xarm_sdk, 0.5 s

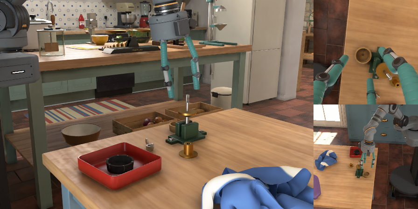R 531 371 122, 11 14 -98, 76 62 18, 78. Base. Camera 1077 -346 314, -64 73 -26, 75 66 0
arm.set_servo_cartesian([530.6, 371.3, 122.1, 169.8, -2.2, 129.4])
arm.set_gripper_position(515)
base.move(0.0, 0.0, 0.0)

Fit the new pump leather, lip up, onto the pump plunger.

arm.set_servo_cartesian([533.0, 370.6, 51.9, 180.2, -0.3, 124.9])
base.move(0.1, 0.0, 0.0)
